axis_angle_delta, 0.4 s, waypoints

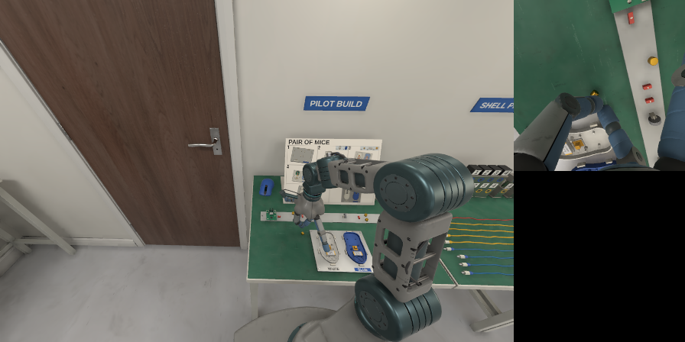R 442 -97 62, 0 0 -100, 30 -95 0, 0, tips 0 -7 158, 124 0 138, 0 10 159, -124 0 138. Base. Camera 24 150 708, 76 -11 -64, -15 -99 0

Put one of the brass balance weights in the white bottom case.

position: -0.6 0.0 -2.3; rotation: -0.01 0.00 -1.00 7.5; thumb: 0.0 0.3 -0.2; index: -0.3 0.0 0.3; middle: 0.0 -0.4 -0.3; ring: 0.4 0.0 0.3
base: 0.0 0.0 0.0
